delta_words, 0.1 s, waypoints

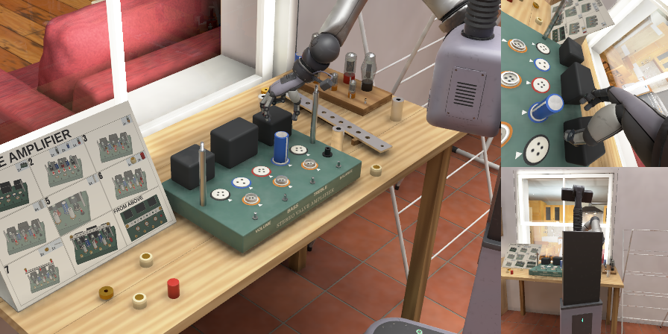R 93 918 1664, 0 100 0, -100 0 -3, 51, tips 13 7 104, 21 72 105, 5 69 105, -9 35 50. Base. Camera 1080, 1 54 84, 100 -2 0

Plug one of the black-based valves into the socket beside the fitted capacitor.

R right 6 up 12 away 118 cw 14 open 9t499497500i499503500m501505500r500499505 B500500500
